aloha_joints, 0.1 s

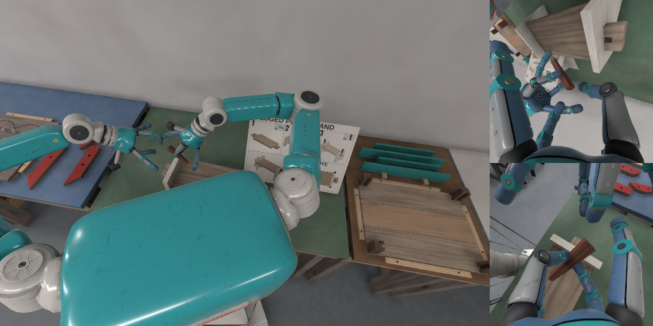R joints 76 53 -65 122 93 -51 129, 375 -20 246, 4 67 -74, 71 -54 -45, 10, tips 0 -12 122, 76 0 122, 0 11 122, -75 0 122. L joints 83 62 -72 118 -64 40 154, 397 42 283, 0 -76 -65, 0 65 -76, 33, tips 0 23 123, 96 0 108, 0 -23 124, -96 0 108. Torso joints 482. Base. Camera -149 -65 878, 53 -21 -82, -33 -94 2
[1.456, 1.075, -1.264, 2.054, -1.117, 0.702, 2.682, 0.26, 0.000, 0.023, 0.123, 0.096, 0.000, 0.108, 0.000, -0.023, 0.124, -0.096, 0.000, 0.108, 1.333, 0.920, -1.131, 2.126, 1.614, -0.891, 2.252, 0.08, 0.000, -0.012, 0.122, 0.076, 0.000, 0.122, 0.000, 0.011, 0.122, -0.075, 0.000, 0.122, 0.482, 0.000, 0.000, 0.000]

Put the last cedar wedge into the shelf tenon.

[1.457, 1.069, -1.266, 2.049, -1.118, 0.702, 2.683, 0.26, 0.000, 0.024, 0.123, 0.096, 0.000, 0.108, 0.000, -0.023, 0.123, -0.097, 0.000, 0.108, 1.332, 0.919, -1.131, 2.124, 1.616, -0.891, 2.250, 0.00, 0.000, 0.011, 0.106, 0.076, 0.000, 0.122, 0.000, -0.021, 0.096, -0.075, 0.000, 0.121, 0.482, 0.001, 0.005, -0.123]
